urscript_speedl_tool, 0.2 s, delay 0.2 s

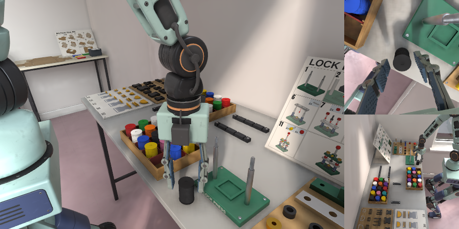R 13 347 371, 0 100 0, 98 0 -20, 56. Base. Camera 1184, -2 43 90, 100 5 0

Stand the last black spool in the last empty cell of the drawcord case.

speedl(in_tool([0.000, 0.000, 0.000, -0.02, 0.01, 0.00]), a=5)
rq_move(197)
set_base([0.000, 0.000, 0.00])
